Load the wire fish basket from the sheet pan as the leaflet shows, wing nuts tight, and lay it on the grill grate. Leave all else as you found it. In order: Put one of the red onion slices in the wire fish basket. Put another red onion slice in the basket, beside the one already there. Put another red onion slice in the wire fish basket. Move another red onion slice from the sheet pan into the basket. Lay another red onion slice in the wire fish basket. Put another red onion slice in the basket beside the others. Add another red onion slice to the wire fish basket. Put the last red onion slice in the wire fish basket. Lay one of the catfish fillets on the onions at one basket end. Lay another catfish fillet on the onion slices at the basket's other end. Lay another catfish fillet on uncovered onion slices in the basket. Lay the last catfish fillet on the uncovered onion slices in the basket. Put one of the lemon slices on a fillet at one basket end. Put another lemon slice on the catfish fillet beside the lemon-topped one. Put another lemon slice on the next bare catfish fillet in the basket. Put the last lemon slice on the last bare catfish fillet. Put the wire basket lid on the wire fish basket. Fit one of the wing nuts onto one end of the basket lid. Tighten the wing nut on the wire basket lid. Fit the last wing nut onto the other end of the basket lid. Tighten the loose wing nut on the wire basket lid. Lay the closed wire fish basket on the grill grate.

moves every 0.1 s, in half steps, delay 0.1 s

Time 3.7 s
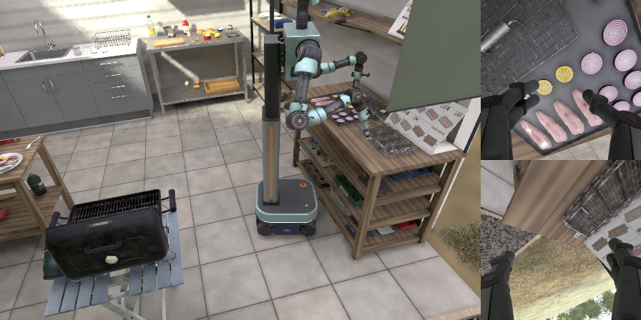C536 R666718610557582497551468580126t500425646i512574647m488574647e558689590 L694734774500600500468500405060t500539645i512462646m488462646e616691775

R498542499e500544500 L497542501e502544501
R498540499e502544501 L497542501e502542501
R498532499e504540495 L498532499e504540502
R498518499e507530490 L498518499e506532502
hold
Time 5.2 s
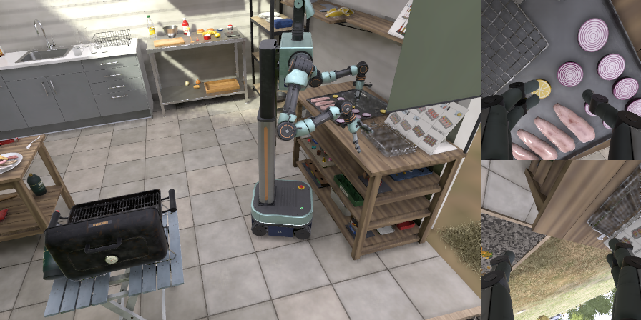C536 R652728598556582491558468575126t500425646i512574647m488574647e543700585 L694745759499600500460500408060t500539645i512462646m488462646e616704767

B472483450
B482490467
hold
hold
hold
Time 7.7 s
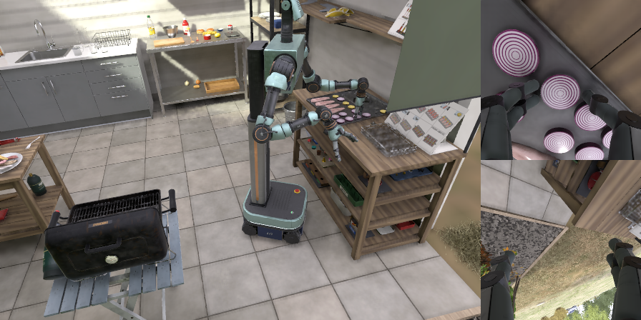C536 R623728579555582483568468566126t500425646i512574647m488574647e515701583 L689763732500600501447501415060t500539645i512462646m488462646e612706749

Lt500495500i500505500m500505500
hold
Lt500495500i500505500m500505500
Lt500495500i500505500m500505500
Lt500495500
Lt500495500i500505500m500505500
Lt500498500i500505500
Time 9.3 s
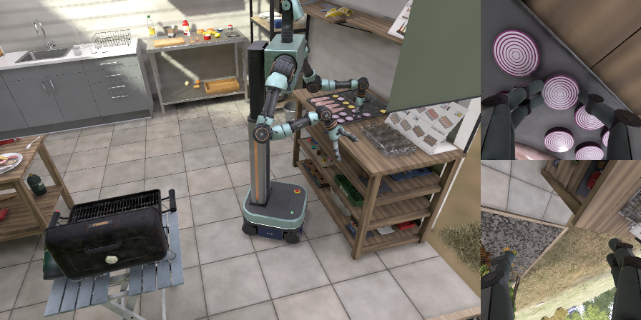C536 R624728579555582483568468566126t500425646i512574647m488574647e515701583 L689762732500600500447500415046t500532645i512469646m488469646e612706749

L505434483501506498500
L514440467501514498500
L524460443502526496500
L533478427504534495500
L535490417504538495500
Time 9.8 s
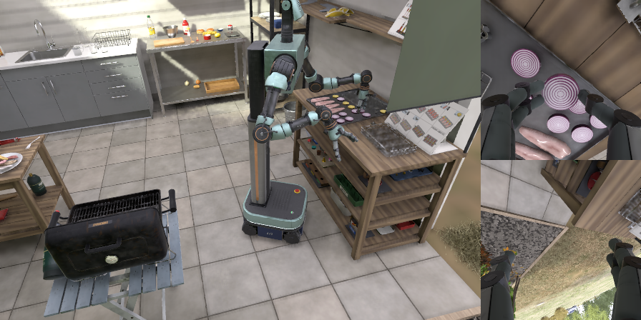C536 R623728579555582483568468566126t500425646i512574647m488574647e515701583 L691749728501600501442501419046t500532645i512469647m488469647e616704745

L535492417504538495500
L535492417503540493500
L535492417503540493500
L537492420505538493500
L537492418505538493500
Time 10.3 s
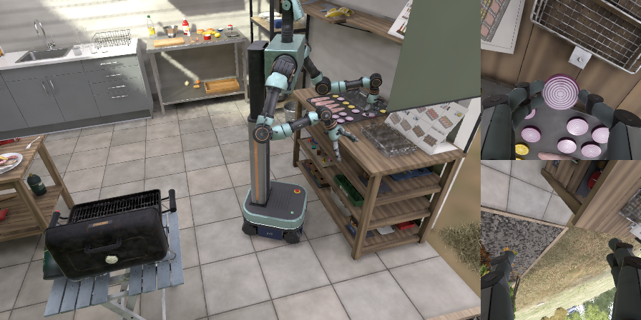C536 R624728579555582483568468566126t500425646i512574647m488574647e515701583 L702747705507600503416508446046t500532645i512469647m488469647e622701725

L535492417503538493500
L533492423502536494500
L526492439502528494500
L518494458502520496500
L508496482501510498500
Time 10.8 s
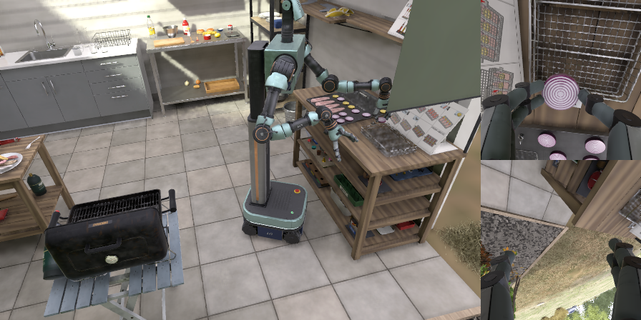C536 R624728579555582483568468565126t500425646i512574647m488574647e515701583 L712745685513599504404513475046t500532645i512469647m488469647e629691710

L502496494
hold
L497500503498500499500
hold
hold
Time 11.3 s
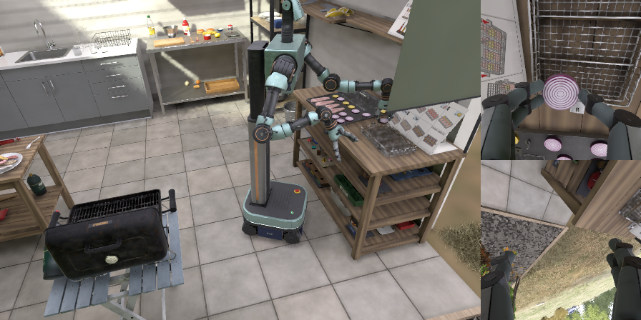C536 R624728579555582483568468566126t500425646i512574647m488574647e515701583 L713745682514599503403514480046t500532645i512469647m488469647e630689709

L499512502
L499528502
L500546500
L502556501
L503554503
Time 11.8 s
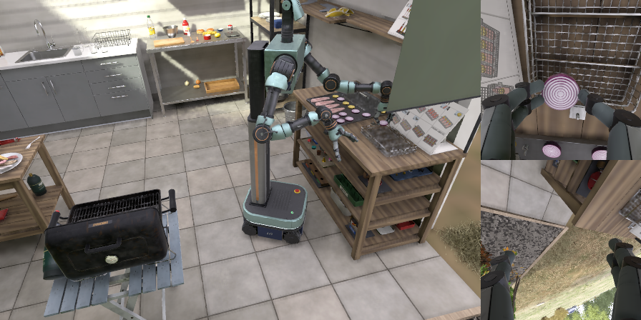C536 R624728579555582483568468566126t500425646i512574647m488574647e515701583 L713750682514599503403514480046t500532645i512469647m488469647e631689709

L505542504
L504528502
L501520503
L499510502
hold
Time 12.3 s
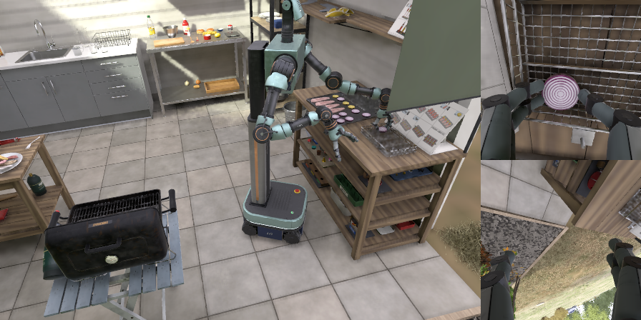C536 R624728579555582483568468566126t500425646i512574647m488574647e515701583 L714761682514599503403514480046t500532645i512469647m488469647e634686709

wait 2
Lt500495499i500505499m500504499
Lt500501500i500501500m500501500
Lt500502500i500498500m500498500
Lt500502500i500497500m500497500
Lt500503500i500496500m500496500
hold
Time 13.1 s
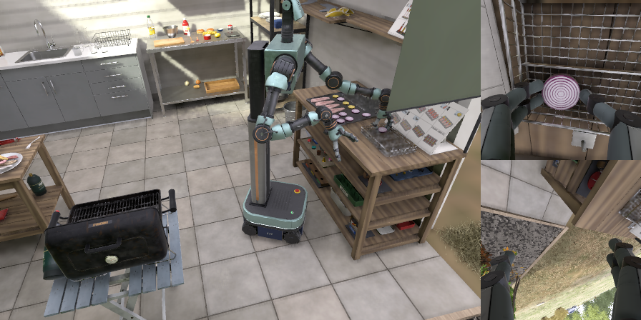C536 R624728579555582483568468566126t500425646i512574647m488574647e515701583 L714762682514599503403514480050t500535645i512468647m488468647e634686709

hold
Lt500502500
L497490501
L495474502
L492452503t500499500i500499500m500499500
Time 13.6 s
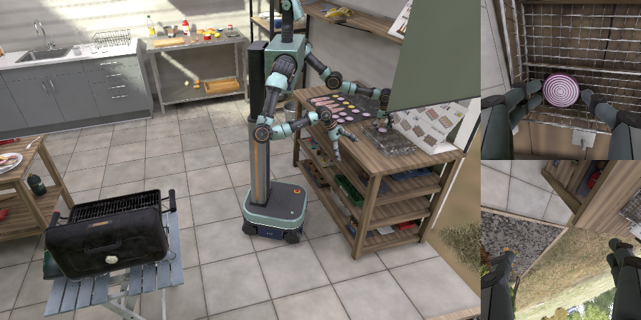C536 R624728579555582483568468566126t500425646i512574647m488574647e515701583 L714761682514599503403514480055t500537645i512465647m488465647e634686709

L489432506t500499500
L475434524501506503500
L453454554502516505500
L436478577501524509500
L427488588501528509500
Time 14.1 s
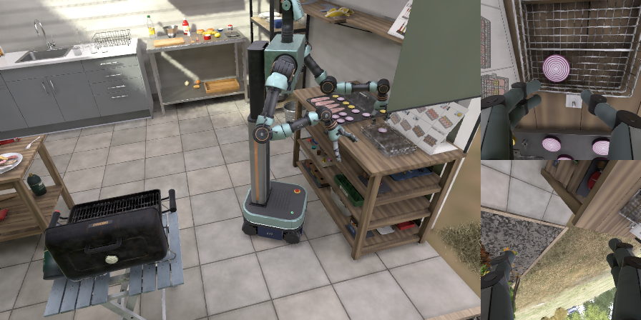C536 R624728579555582483568468566126t500425646i512574647m488574647e515701583 L707747689512599502402513487055t500537645i512464647m488464647e627694712

L428492587501528509500
L425496588501528509500
L427496584501526509500
L427494584501526509500
L430494583501526509500
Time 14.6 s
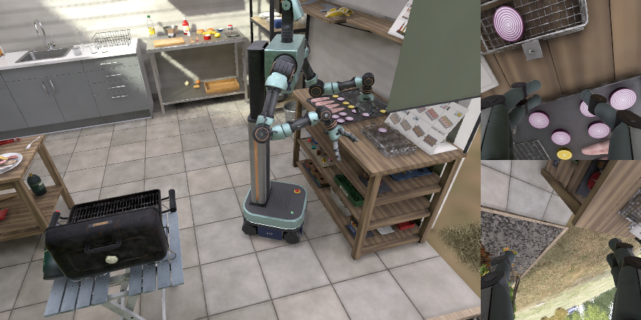C536 R624728579555582483568468566126t500425646i512574647m488574647e515701583 L689746710506600500401506511055t500537645i512464647m488464647e613707730

L436494579501524509500
L444496565501520507500
L461496546500514504500
L476498527500508504500
hold
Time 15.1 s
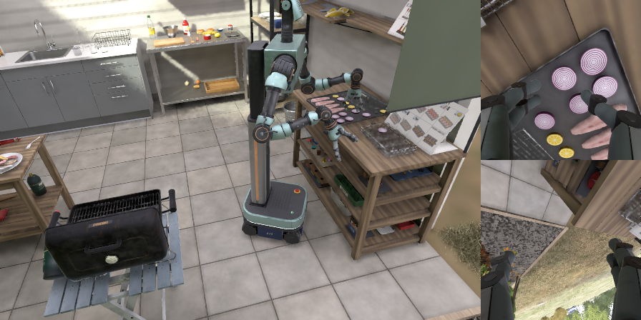C536 R624728579555582483568468566126t500425646i512574647m488574647e515701583 L675745726501600500404501528055t500537645i512464647m488464647e603709750

hold
L500498500500500500500
hold
hold
L497516501t500502500i500498500m500498500
L497534501
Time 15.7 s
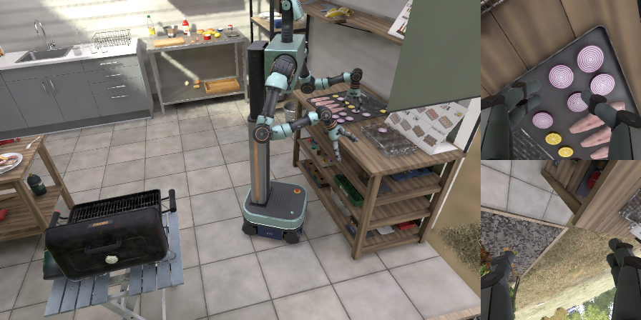C536 R624728579555582483568468566126t500425646i512574647m488574647e515701583 L675745727500600500404500529055t500537645i512464647m488464647e603709752

L497554501i500498500m500498500
L499562502
L497558501
L497546501
L498532499
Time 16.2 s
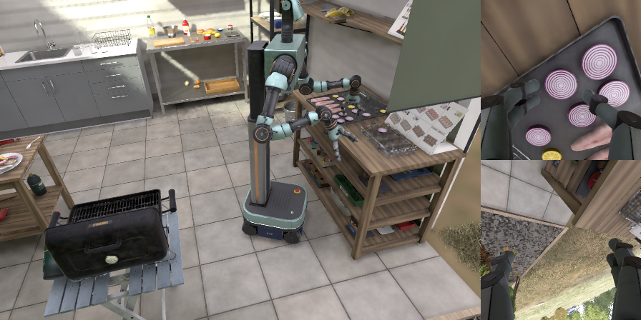C536 R624728579555582483568468566126t500425646i512574647m488574647e515701583 L674757727500600500404500529059t500539645i512463647m488463647e599710750

L500524500
L499514502
hold
Li500499500
Lm500499500
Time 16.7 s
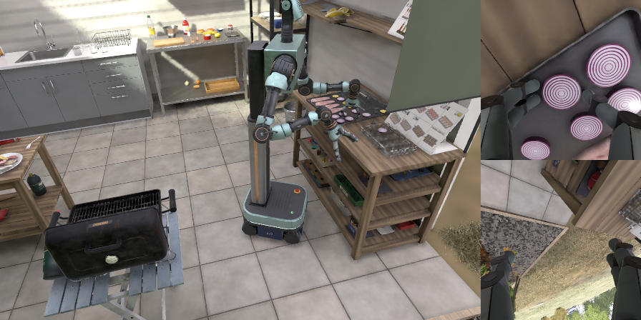C536 R623728579555582483568468566126t500425646i512574647m488574647e515701583 L675763727500600500404500529059t500539645i512463646m488463646e598711749

Lt500496500i500504500m500504500
Lt500495500i500505500m500505500
hold
Lt500495500i500505500m500505500
Lt500495500i500505500m500505500
Lt500501500i500500501
Lt500498500i500501500m500501500
Lt500494499i500505499m500504499
Lt500488498i500508499m500506499
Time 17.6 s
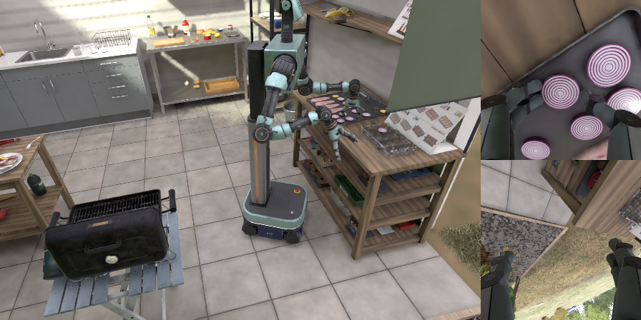C536 R624728579555582483568468566126t500425646i512574647m488574647e515701583 L675763727500600500404500529049t500534645i512467646m488468646e598711749

Lm500507499
L497498501t500488498i500509499m500508499
L497490501i500510499m500509499
L497478501
L499460502
L501444498
L509434480499496502500
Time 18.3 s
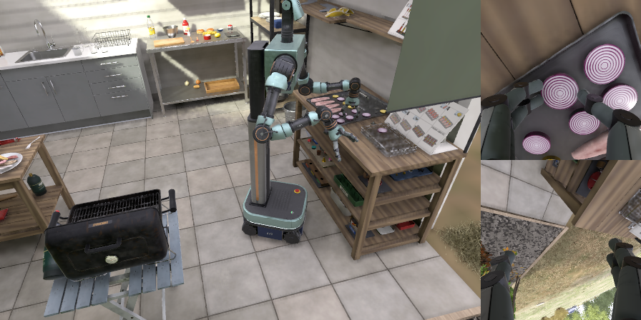C536 R624728579555582483568468566126t500425646i512574647m488574647e515701583 L674759727500600500404500529046t500532645i512468647m488469646e599710750

L519434456500488504500
L533456429499478506500
L540478411501472507500
L544490402501472509500
L544492402501472507500
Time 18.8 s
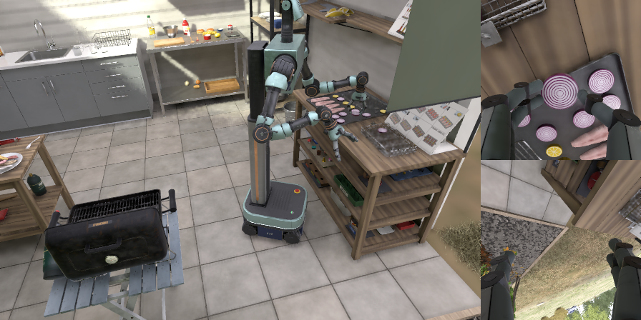C536 R624728579555582483568468566126t500425646i512574647m488574647e515701583 L679747716497600500402497518046t500532645i512468647m488469646e609708736

L547492400501470507500
L544492403501470507500
L542490407499472506500
L537492420499476506500
L529494438498480504500
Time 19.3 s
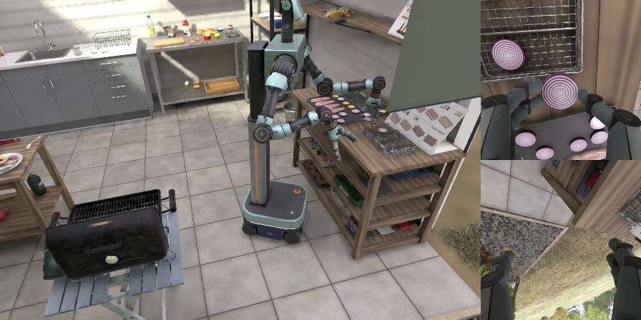C536 R624728579555582483568468566126t500425646i512574647m488574647e515701583 L692745689489599499401489490046t500532645i512468647m488469646e624697715

L518496462499486502500
L508498482
hold
hold
hold
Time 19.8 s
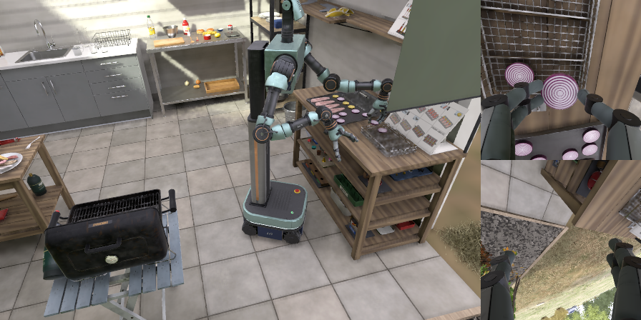C536 R624728579555582483568468566126t500425646i512574647m488574647e515701583 L697745679486599498403486480046t500532645i512468647m488469646e630689709

hold
hold
L501498503
hold
hold
hold
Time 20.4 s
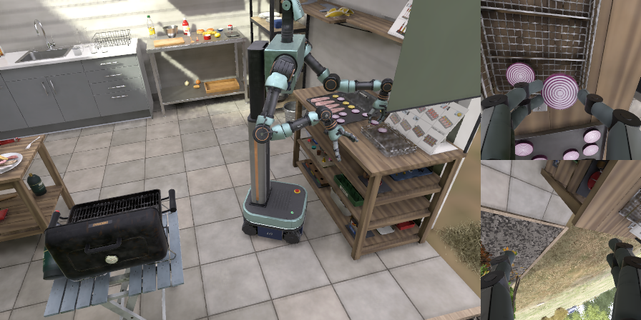C536 R624728579555582483568468566126t500425646i512574647m488574647e515701583 L697745679487599498403486480046t500532645i512468647m488469646e631689709

L499512502
L501530503
L501548503
L497556501498498499500
L494552499
L494540499
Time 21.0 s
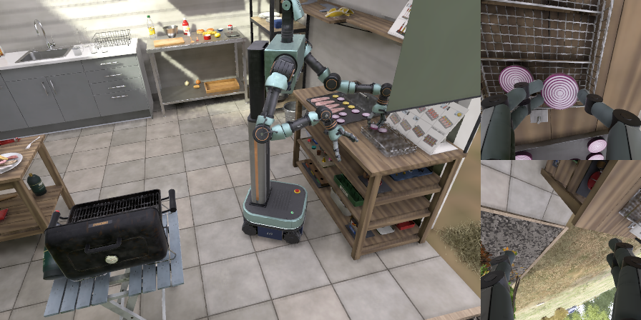C536 R624728579555582483568468566126t500425646i512574647m488574647e515701583 L698752679486599498403486480046t500532645i512468647m488469646e631689709

L494530499500500500500
L496522500
hold
L497502501
hold
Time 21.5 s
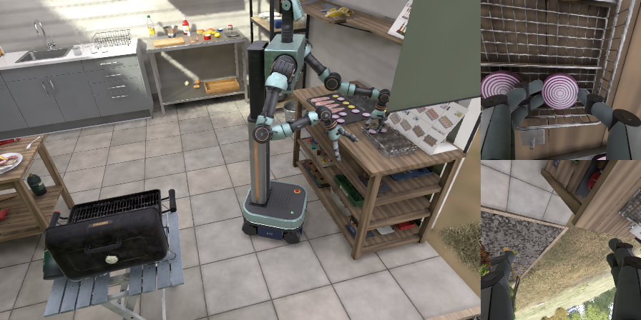C536 R624728579555582483568468566126t500425646i512574647m488574647e515701583 L697762679486599497403486479046t500532645i512468647m488469646e632688709

hold
Lt500492498i500507499m500506499
Lt500497500i500502500m500502500
Lt500501500i500499500m500499500
Lt500502500i500498500m500498500
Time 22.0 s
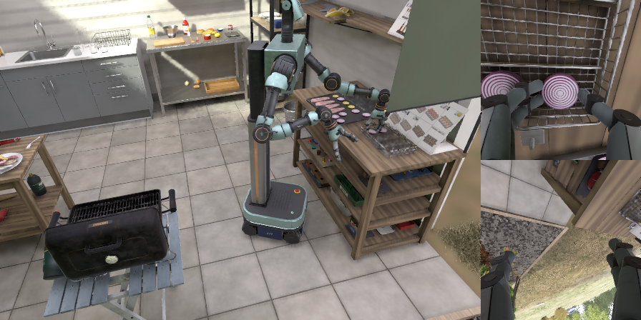C536 R624728579555582483568468566126t500425646i512574647m488574647e515701583 L697762679487599497403486479047t500533646i512468647m488468647e632688709

Lt500503500i500496500m500496500
Li500496500
Lt500502500i500496500m500496500
Li500496500
L501496503i500496500m500496500
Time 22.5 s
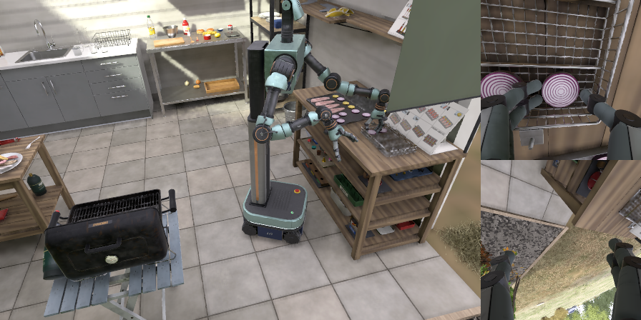C536 R623728579555582483568468566126t500425646i512574647m488574647e515701583 L696762679486599497403486479053t500536646i512465646m488466646e632688709

L501484503
L502464505m500498500
L503440508i500501500m500501500
L503430519500502500500
L508442551499510497500
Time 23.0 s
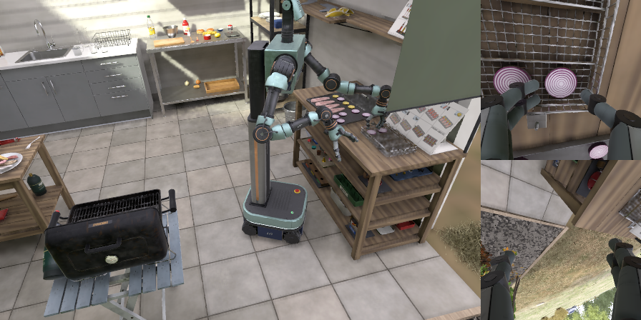C536 R624728579555582483568468566126t500425646i512574647m488574647e515701583 L697753680487599497403486479057t500537646i512462646m488463646e631689710

L513466586500516496500
L516484609501520494500
L515492611501520494500
L517494614501520492500
L517492607499520491500
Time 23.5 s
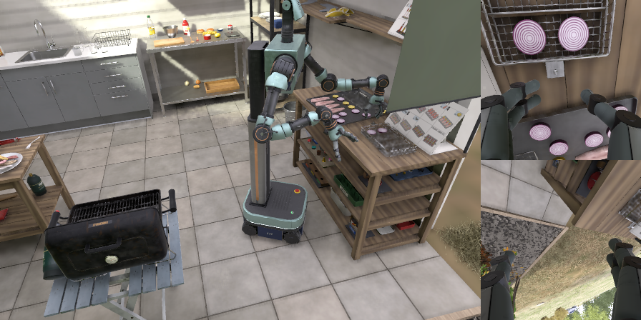C536 R624728579555582483568468566126t500425646i512574647m488574647e515701583 L701747702491600499401491494056t500537646i512463646m488464646e630694722

L515492607499520493500
L514492608501520494500
L515494602501518494500
L514496593501516494500
L509496571501512494500
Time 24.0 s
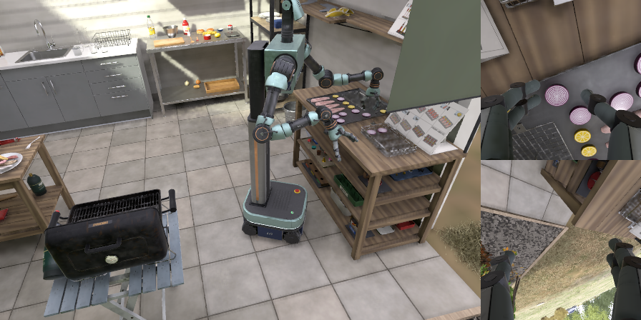C536 R624728579555582483568468566126t500425646i512574647m488574647e515701583 L705746727497600499401497510056t500537646i512463646m488464646e629696741

L506496548500508496500
L501496522501504498500
hold
hold
hold
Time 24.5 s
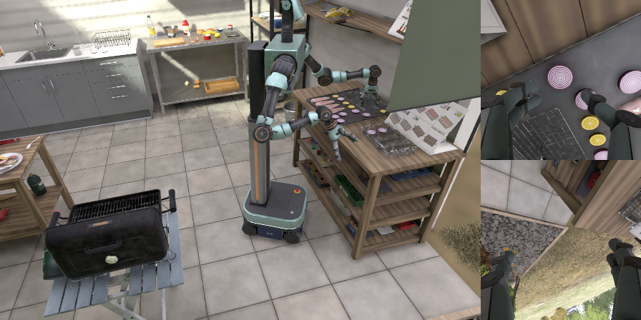C536 R624728579555582483568468566126t500425646i512574647m488574647e515701583 L707745738500600500401500516056t500537646i512463646m488464646e629695748

hold
hold
hold
L496496498
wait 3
L499516502t500502500i500499500m500498500
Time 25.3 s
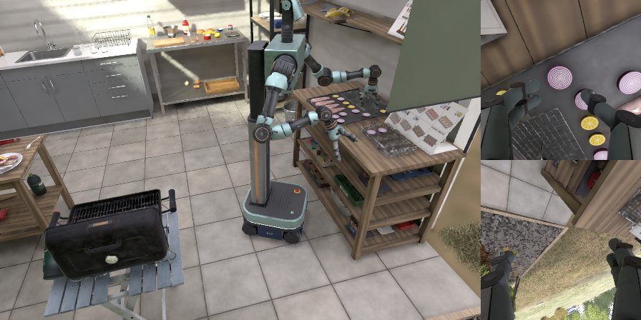C536 R624728579555582483568468566126t500425646i512574647m488574647e515701583 L707745737500600500401500516056t500537646i512463646m488464646e628695748

L501534503
L502554501
L502562501
L500558500
L499540502
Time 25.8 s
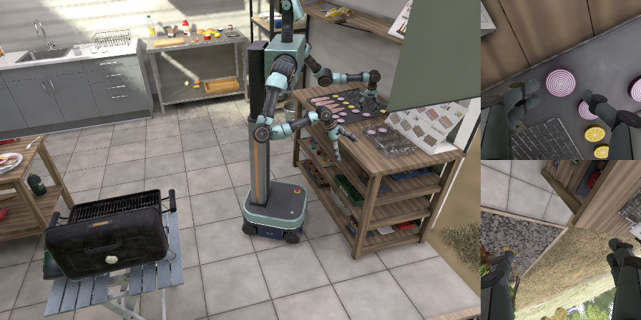C536 R624728579555582483568468566126t500425646i512574647m488574647e515701583 L707755738499600500401499516059t500538646i512463646m488462646e629695746

L497530501
L497522501
L498512499
hold
hold
